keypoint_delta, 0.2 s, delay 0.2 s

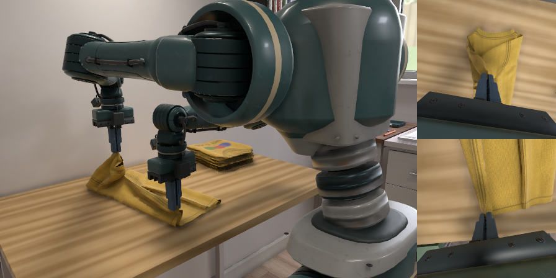R -89 332 725, 0 100 0, 67 0 74, 3. L -285 251 954, -1 100 0, 80 1 60, 3. Base. Camera 1186, -1 23 97, 100 2 0

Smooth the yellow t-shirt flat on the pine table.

R507506508497501497503501504 L523524528504500499493500500
